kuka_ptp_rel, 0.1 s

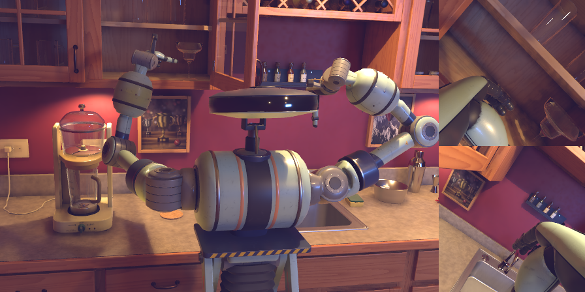R joints 155 69 -79 132 -73 103 -115, 303 -258 1443, 30 0 -95, 95 0 30, 96, tips 15 -12 123, 21 106 124, 4 106 125, -13 107 122. L joints 88 23 -19 89 38 -81 97, 666 178 1582, 60 -79 -15, -80 -60 -3, 73, tips 15 -3 125, 21 -90 125, 4 -91 125, -13 -91 121. Torso joints 498. Camera -1094 326 1709, 95 -20 -25, -19 -98 4

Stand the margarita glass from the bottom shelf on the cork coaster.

L: PTP_REL {A1 1.70, A2 -0.11, A3 -0.08, A4 -3.82, A5 1.95, A6 0.09, A7 -3.44}
